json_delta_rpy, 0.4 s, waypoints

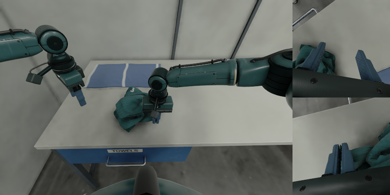R 455 -40 895, -1 1 -100, -3 100 1, 5. L 468 257 1014, 1 3 -100, 69 72 3, 61. Base. Head 0 42. Camera 113 0 1335, 74 0 -67, 0 -100 0

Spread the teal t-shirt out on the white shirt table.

{"right": {"position": {"x": 1.0, "y": -56.3, "z": 29.5}, "rotation": {"roll": -0.2, "pitch": 0.1, "yaw": -0.1}}, "left": {"position": {"x": -0.1, "y": -0.2, "z": -0.2}}, "head": {"pan": 0.0, "tilt": 0.1}}
